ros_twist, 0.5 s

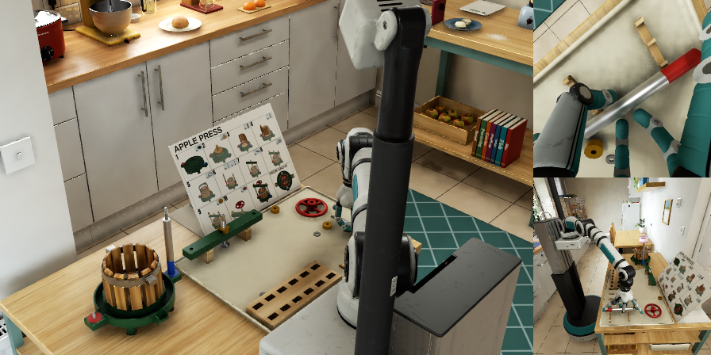R 509 -548 38, -12 -4 -99, 1 100 -5, 32, tips 0 -24 147, 113 -36 129, 14 19 146, -14 19 146, -110 -36 132. Base. Camera -493 864 1251, 60 -61 -52, -72 -70 0

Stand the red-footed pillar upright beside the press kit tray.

twist: {linear: {x: 0.000, y: 0.000, z: -0.012}, angular: {x: 0.00, y: 0.00, z: 0.00}}
gripper: {position: 0.030}
thumb: {thumb_x: 0.000, thumb_y: 0.004, thumb_z: 0.000}
index: {index_x: 0.000, index_y: 0.000, index_z: 0.000}
middle: {middle_x: -0.002, middle_y: -0.002, middle_z: 0.000}
ring: {ring_x: 0.003, ring_y: -0.002, ring_z: 0.000}
little: {little_x: 0.000, little_y: 0.000, little_z: 0.000}
cmd_vel: {linear: {x: 0.000, y: 0.000}, angular: {z: 0.000}}
